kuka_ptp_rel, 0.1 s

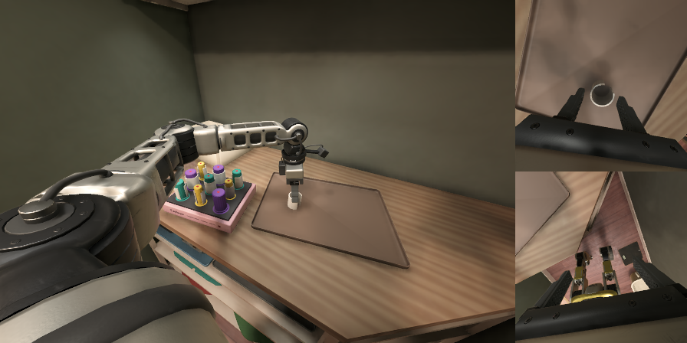R joints 123 41 -88 118 -57 98 -100, 317 -126 270, 0 0 -100, 0 -100 0, 110. L joints 79 54 -80 90 -94 84 -19, 501 276 63, 8 -11 -99, -81 -58 0, 59. Torso joints 403. Base. Head 44 34. Camera 104 62 435, 60 58 -56, 70 -72 0

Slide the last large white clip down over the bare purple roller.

L: PTP_REL {A1 -0.69, A2 -0.33, A3 -0.22, A4 -0.43, A5 -0.45, A6 -0.79, A7 -0.11}
